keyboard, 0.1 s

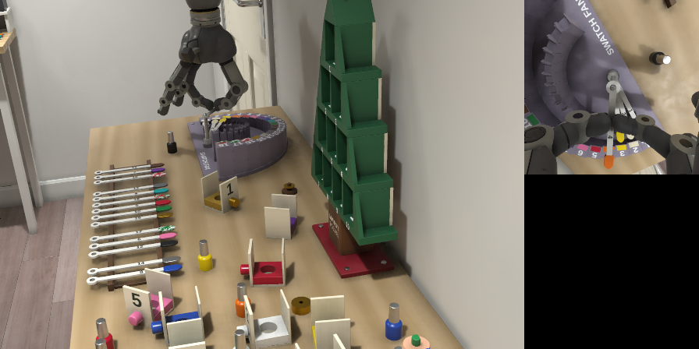R -126 436 1314, 0 100 0, -92 0 40, 1, tips 0 -13 158, 30 106 171, 0 11 161, -30 105 171. Camera 513, -2 41 91, 100 6 0

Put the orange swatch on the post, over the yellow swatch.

> a1 f1 s1 x1
